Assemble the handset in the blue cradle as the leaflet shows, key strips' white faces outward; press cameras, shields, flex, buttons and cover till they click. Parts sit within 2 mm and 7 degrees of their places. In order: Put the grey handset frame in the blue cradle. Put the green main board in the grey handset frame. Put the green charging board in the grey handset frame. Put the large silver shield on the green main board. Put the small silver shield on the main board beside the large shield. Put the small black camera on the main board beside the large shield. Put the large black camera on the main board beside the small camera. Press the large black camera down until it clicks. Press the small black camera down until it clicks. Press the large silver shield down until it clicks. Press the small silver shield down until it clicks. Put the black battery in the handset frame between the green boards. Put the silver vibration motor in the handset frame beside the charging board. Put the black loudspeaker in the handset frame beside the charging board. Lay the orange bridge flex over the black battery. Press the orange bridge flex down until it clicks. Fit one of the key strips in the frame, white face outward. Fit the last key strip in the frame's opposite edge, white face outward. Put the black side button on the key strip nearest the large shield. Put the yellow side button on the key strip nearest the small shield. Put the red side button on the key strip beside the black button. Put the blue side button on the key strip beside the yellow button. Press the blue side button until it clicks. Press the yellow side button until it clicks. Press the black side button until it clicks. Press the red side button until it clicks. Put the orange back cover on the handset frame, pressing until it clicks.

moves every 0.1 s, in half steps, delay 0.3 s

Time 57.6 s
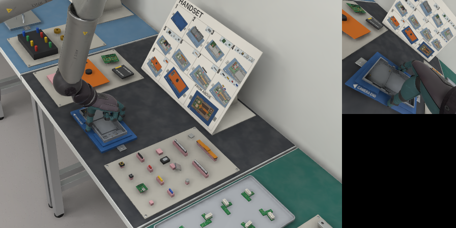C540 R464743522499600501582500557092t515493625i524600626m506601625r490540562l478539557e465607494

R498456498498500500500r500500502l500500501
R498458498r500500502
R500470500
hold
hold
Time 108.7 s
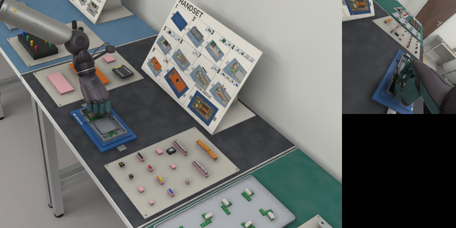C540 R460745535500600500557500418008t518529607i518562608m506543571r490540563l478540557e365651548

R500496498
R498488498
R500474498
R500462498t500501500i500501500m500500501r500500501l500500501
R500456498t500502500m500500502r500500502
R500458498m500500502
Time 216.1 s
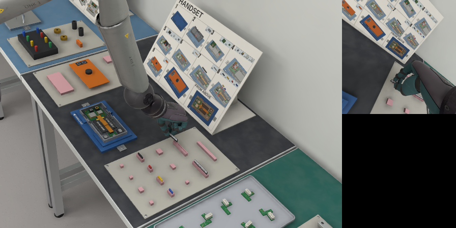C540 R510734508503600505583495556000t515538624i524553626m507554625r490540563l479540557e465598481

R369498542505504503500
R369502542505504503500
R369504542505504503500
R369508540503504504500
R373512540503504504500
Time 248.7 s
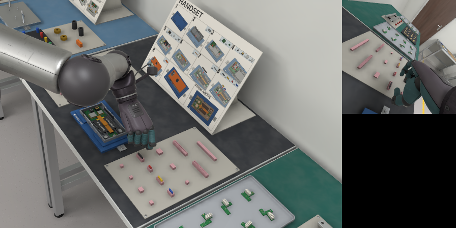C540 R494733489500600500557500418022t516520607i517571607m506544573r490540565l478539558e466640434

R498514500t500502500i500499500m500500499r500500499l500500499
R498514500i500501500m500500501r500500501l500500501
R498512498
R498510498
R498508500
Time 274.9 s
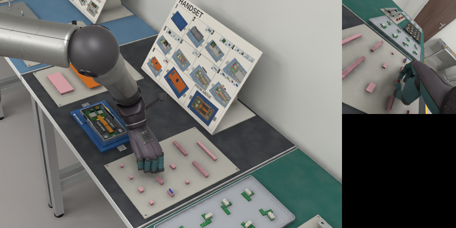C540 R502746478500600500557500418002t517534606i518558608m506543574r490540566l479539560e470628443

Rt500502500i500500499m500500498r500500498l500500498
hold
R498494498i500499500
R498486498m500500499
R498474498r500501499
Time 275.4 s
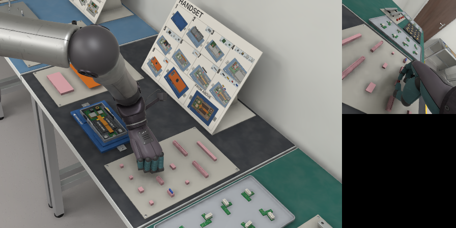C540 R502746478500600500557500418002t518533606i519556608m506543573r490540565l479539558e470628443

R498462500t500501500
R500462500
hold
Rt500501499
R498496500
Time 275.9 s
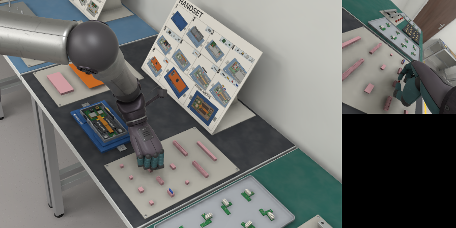C540 R502742478500600500557500418002t517533607i519556608m506543572r490541564l479539558e470625443

hold
hold
R482494513498500498500e503504508
R463488531495500497500e506504521
R436484555493500495500e511506541
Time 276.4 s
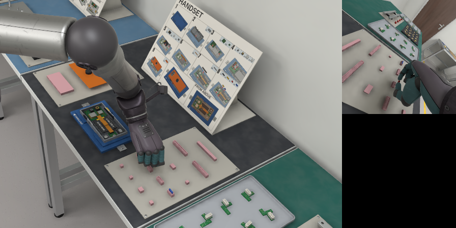C540 R502740478500600500557500418001t517534606i519557608m506543572r490541564l479539558e469622442

R415482573493500493500e514508559
R402482583491502493500e516514581
R397488586489502494500e515524589
R395494589489502494500e511536604
R395496589489500494500e506546607
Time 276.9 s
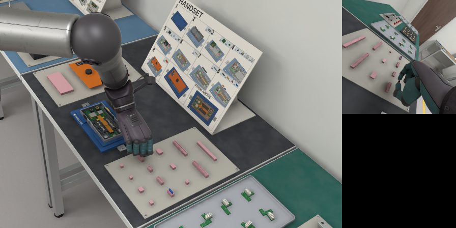C540 R490737488503600496557495418001t517534606i519557608m506543572r490541564l479539558e471624451

R394502591488500492500
R395506589488500492500
R399510586491500493500
R404514581491500493500e475536630
R420516566493500495500e472526614
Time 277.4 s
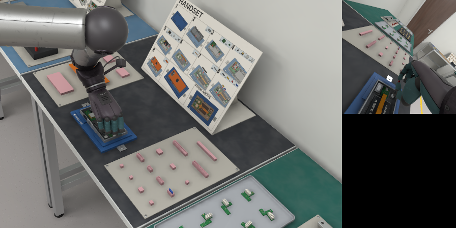C540 R472736505508599489556487418001t517534606i519557608m506543572r490541564l479539558e473630467

R438514551493500495500
R462510529
R482504513
hold
hold
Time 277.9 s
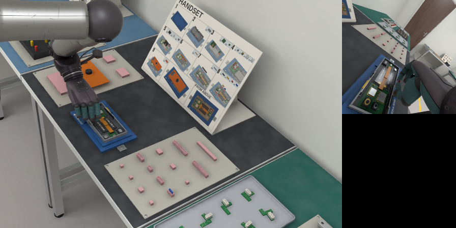C540 R454739519512598483555479419001t517534606i519557608m506543572r490541564l479539558e467638493

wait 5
R501504496
R501510496
R501514496
R500516498
hold
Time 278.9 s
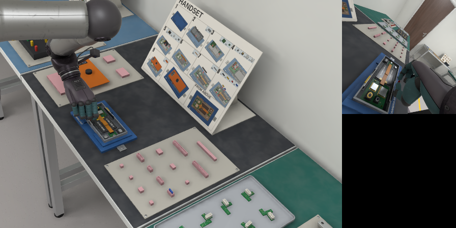C540 R454740520512598483555479419001t517534606i519557608m506543572r490541564l479539558e467639494

R500508500
R498504500
R498502500502500502500
R500502500512500508500
R501502496523500516500
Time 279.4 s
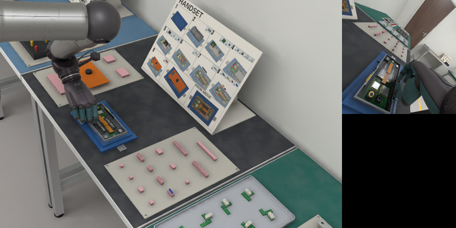C540 R454742520512598483555479419001t517534606i519557608m506543572r490541564l479539558e467641495

R503504495530500519500
R503506493527500518500
R501506496518500513500
R501502496
Ri500499500
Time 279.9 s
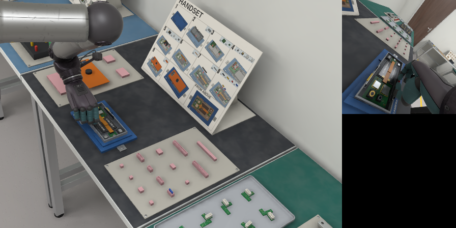C540 R454743520504600494556493418001t517534606i519557608m506543572r490541564l479539558e470638486

Rt500499500i500501500
Rt500497500i500503500
Rt500497500
Rt500499500i499504500m500500501r500500501
Rt500501500l500500501
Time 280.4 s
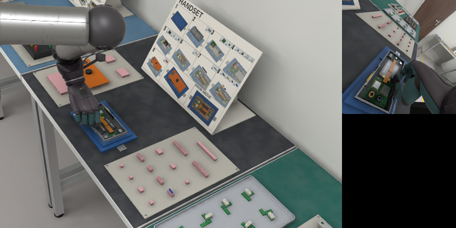C540 R454744520500600500556500417002t517533606i519557608m506543572r490541564l479539558e470637483

R500494500
R500488500
R500474498
R498464498m500500501r500499501e504482487
R498456498
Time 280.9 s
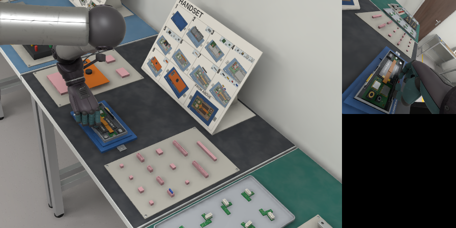C540 R454744520500600500556500417005t517532606i518561608m506543573r490541565l478539559e470637483

R498458498m500500501
R500470498
hold
R500494498
hold
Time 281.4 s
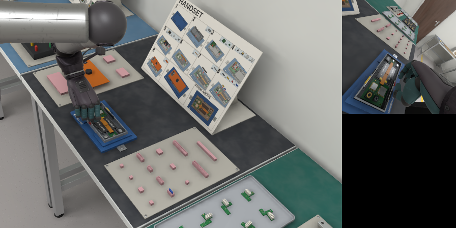C540 R454737520500600500556500417005t517532606i518562608m506543574r490540566l478539559e471632481

R500498498
hold
R509496490t500495500i500505499
R524492474
R546486450
R567480428
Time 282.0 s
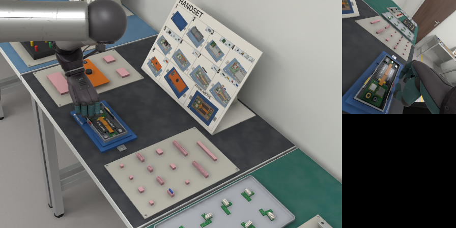C540 R454735520500600500556500417006t517532606i518562608m506543574r490540566l478539559e471632481

R584480411e504454404
R593484401e500452392
R597488399e494458393
R596494397
R596498397
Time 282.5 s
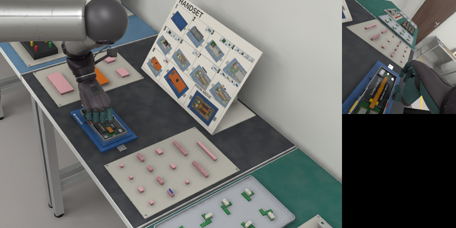C540 R466733509500600500556500417013t517527606i518567607m506543574r490540566l478539559e472626470

R599502398
R599504398e483480422
R599508398
R597512399
R597516399
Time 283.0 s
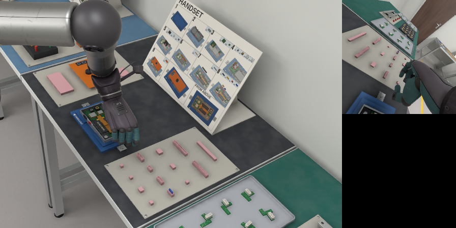C540 R486732488499600500556500417013t517527606i518567607m506543574r490540566l478539559e470618451

R595520401e483504448
R591524404502500498500e486518456
R581526413e490526463
R565524430
R543516452
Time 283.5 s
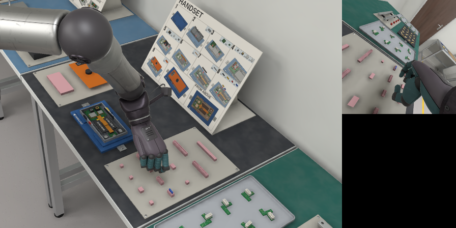C540 R506735468499600500556500417013t517527606i518567607m506543574r490540566l478539559e467616438

R522508474
hold
hold
hold
hold
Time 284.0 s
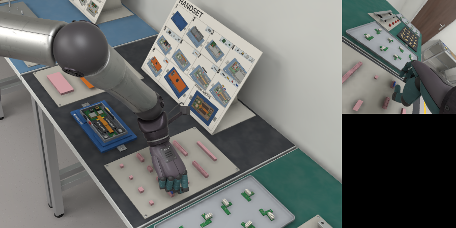C540 R517740456500600501556501417013t517527606i518567607m506543574r490540566l478539559e466620432

hold
hold
R496498503
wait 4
R498514500
R498528500500498500500
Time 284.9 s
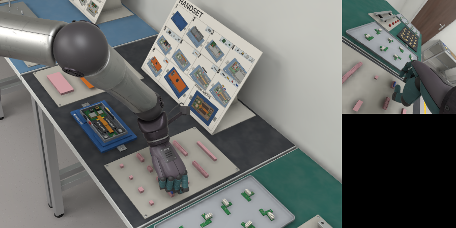C540 R517740457500600501556500417013t517527606i518567607m506543574r490540566l478539559e466620432

R498536500
R498532500
R498520500
R496510501
hold
hold
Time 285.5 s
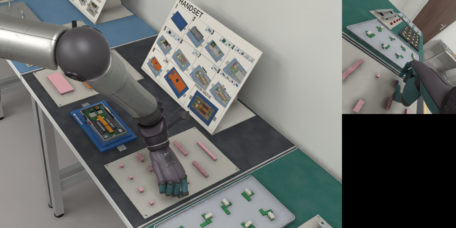C540 R517744457500600500557500418013t517527606i518567607m506543574r490540566l478539559e466623434

hold
Rt500505500i500496500
hold
Ri500496501
Rt500502500i500496501
Ri500495500
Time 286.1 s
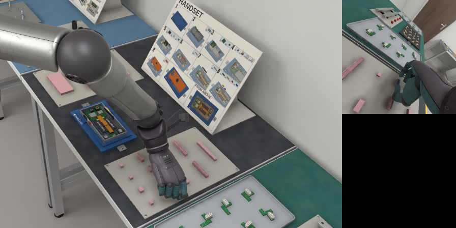C540 R517746457500600501557500418011t517528606i518566607m506543574r490540566l478539559e467624434

Ri501494500
Rt500497500i501494500
Rt500500499i500499499
Rm500500499r500500499l501500499
Rm500500498
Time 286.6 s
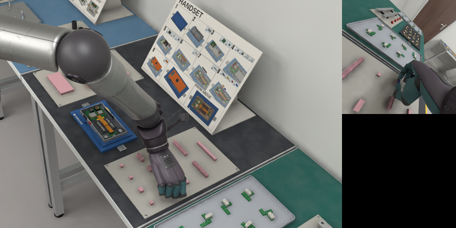C540 R517746457500600501557500418004t517532607i518558609m506543574r490540566l478539559e467624434

R498494500
R498484500r500501499
R500472500
R498462500
R498464500
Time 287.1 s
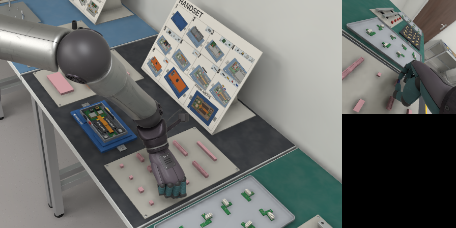C540 R517746457500600501557500418005t517531606i518559608m506543572r490540565l479539558e467624434

hold
R498486498
hold
hold
R498498500
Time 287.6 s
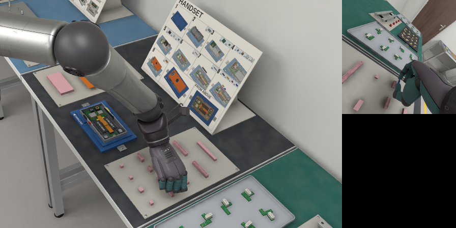C540 R517740457500600501557500418005t517531606i518559608m506543572r491541564l479539558e466619433

R497498505
R487496520498500498500e503504508
R472492541e507502519
R453486571495500497500e512498535
R441482593493500497500e519500556
R431482611493500497500e521502567
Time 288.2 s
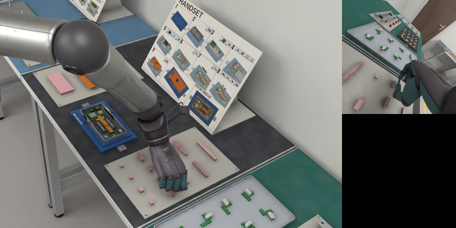C540 R516739458500600500557500418005t517531606i518559608m506543572r491541564l479539558e466619434

R426486616493500495500e523510577
R423492618493500495500
R423494618493500495500
R424496618493500495500
R424498618493500497500e512532597
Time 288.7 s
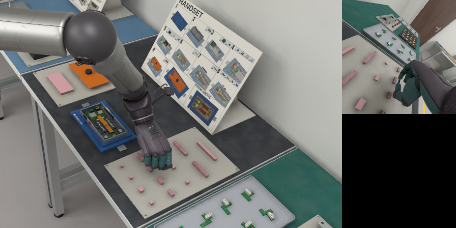C540 R504736478503600496557495418005t517531606i518559608m506543572r491541564l479539558e470620447

R424500618493500497500
R424502616493500497500
R424504616493500495500
R424508616493500495500
R426512614493500495500e481548615
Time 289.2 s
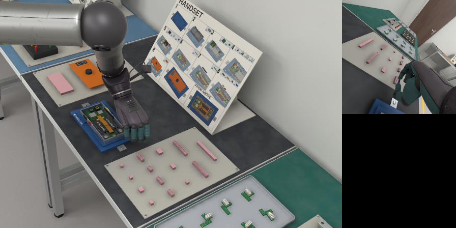C540 R489736501506599491557490418005t517532606i518559608m506543572r491541564l479539558e473626468

R431514607e475548608
R442514589495500497500e474542589
R457510568e477534569
R472506541
hold
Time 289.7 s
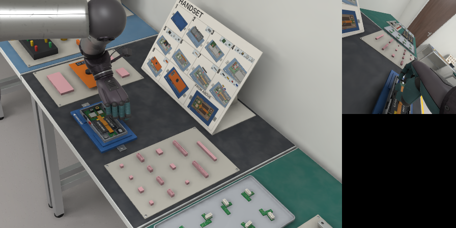C540 R476738522509599487556484419005t517531606i518559608m506543572r491541564l479539558e470633486

hold
hold
hold
hold
hold
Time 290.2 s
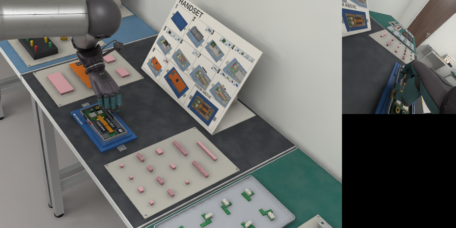C540 R470739531510598486556483419005t517531606i518559608m506543572r491541564l479539558e467637495

R501498496
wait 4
R500506498
R500512498
R500516498
R500516498
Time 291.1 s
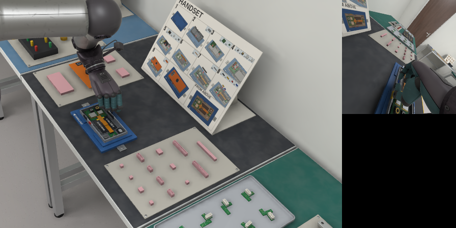C540 R471739531510599486556483419005t517532606i518559608m506543572r491541564l479539558e467637495

R498512498
R498508498
R498504500
R498500500502500500500
R498502498509500507500
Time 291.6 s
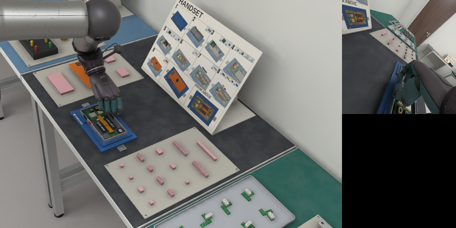C540 R471742531510599486556483419005t517532606i518559608m506543572r491541564l479539558e467639495

R499502496518500511500
R501506494523500516500
R501506492523500514500
R501506494516500511500
hold
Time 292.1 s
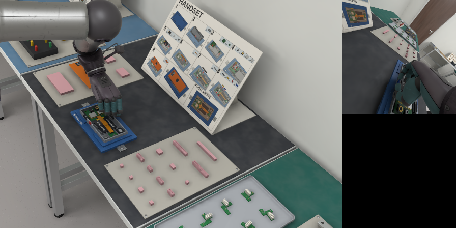C540 R470743531505600493557491418005t517531606i518559608m506543572r491541564l479539558e468638491

hold
Rt500499500i500501500
Rt500498500i500503500
Rt500498500
hold
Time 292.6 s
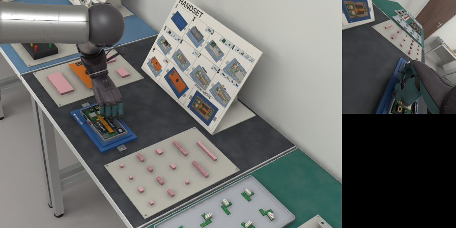C540 R470744531500600500557500418005t518531607i518559608m506543572r491541564l479539558e470638486

R498498498
R498494500
R498486498
R500474498t500501500i500502500
R500462498t500502500i499502500m500500501r500500501l500500501
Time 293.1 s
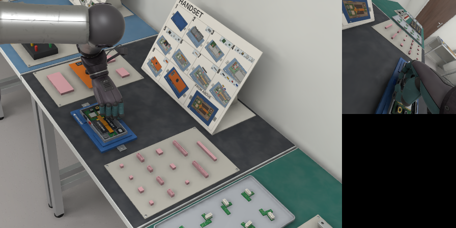C540 R470744531500600500557500418009t518529606i518562608m506543572r491541564l479539558e470638486

R500456498m500500502r500500502
R498456498
R498468498
hold
R500494498
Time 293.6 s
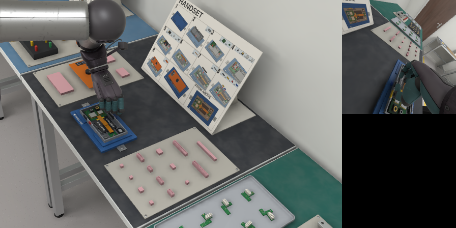C540 R471738531500600500557500418008t518530607i518564608m506543573r491541565l479539559e470634485

hold
hold
Rt504502501i500503502m500500501
Rt524514502i498522509m499500514r499499507l500500502
Rt542531495i501551507m497529546r498507532l500499514
Rt542546481i504563494m497582544r494547553l492521540
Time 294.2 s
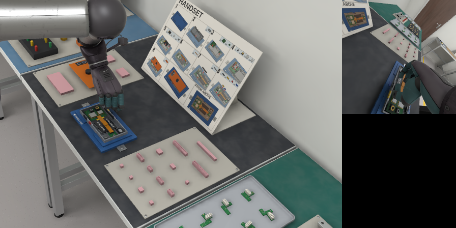C540 R470735531500600500557500418008t518531607i518564608m506543574r491541566l479539559e470631484

Rt521552470i508549484m499601513r493592532l483564537
Rt496544471i509528482m501573484r495589499l478580508
Rt488526483m501529483r499551481l487558485
Rt495508494i502501499m500506495l497522486
Rt498494504i494478518m499479513r500494504
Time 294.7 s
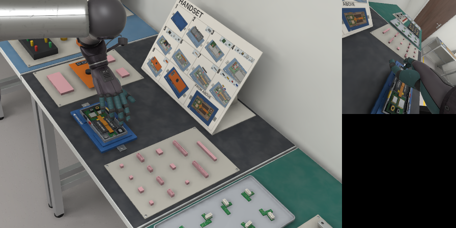C540 R470735531500600500557500418034t569585586i522635605m503633619r483610620l466581606e470631484

Rt494479512i490446529m500432515r502455517l502484511
Rt483465512i493419521m501405481r505414497l511441511
Rt471457502i498430506m502426454r506417459l517423481
Rt472464494i501461497m501468456r504453447l514444462
Rt480478494i501486497r502489466l509481463
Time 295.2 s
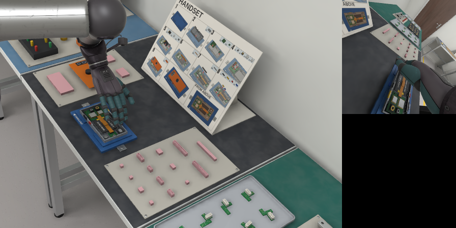C540 R470735531500600500557500418000t551582587i517588628m505575620r486587619l463595602e470631484

Rt491490496i500496499m501499493
Rt497498498i500497499l501500494
R500498498497500496500t499499499r500500499
R499500496490500491500t499499499e495510519
R499500492479500485500
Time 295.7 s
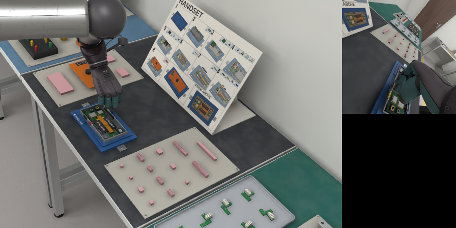C540 R470735531500600500557500418000t522545582i517548625m506543575r490540567l477539561e470631484

R498502488470500481500
R500502488463500476500
R498504486461500472500e465516593
R498504486461500472500e456508603
R500504486463500474500e452504601
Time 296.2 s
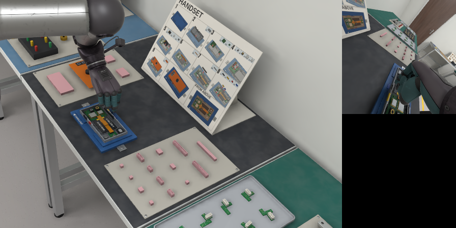C540 R471736529510599486556483419000t521544581i517548625m506543574r490540566l478539560e468634493

R500510490472500478500e454502587
R501522492482500487500e459506570
R500524498e469508548
R496518503e479506532
R495508505
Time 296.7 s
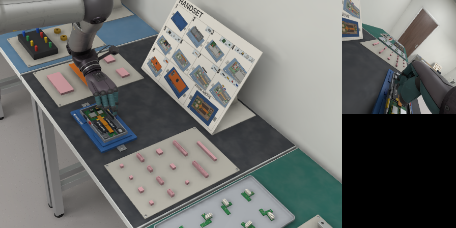C540 R471737526524590465552457426000t521544581i517548625m506543574r490540566l478539560e461635508

R493502505
R495498505
R495498505
hold
R494500503
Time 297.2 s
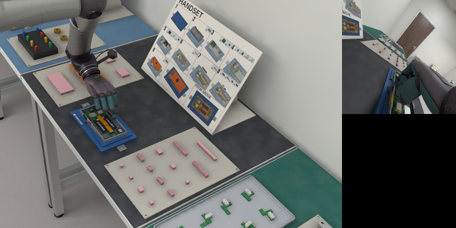C540 R471740527526589463551455427000t521544581i517548625m506543574r490540566l478539560e456636515

R496500503
hold
R498496500
R498490498
R500484500
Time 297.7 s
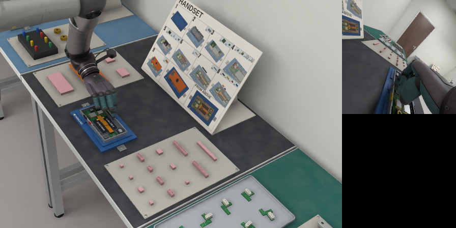C540 R470740528526589463551455427000t521544581i517548625m506543574r490540566l478539560e456636516

R503476504
R503472508
R504470510e497478507
R503476508e494480511
hold
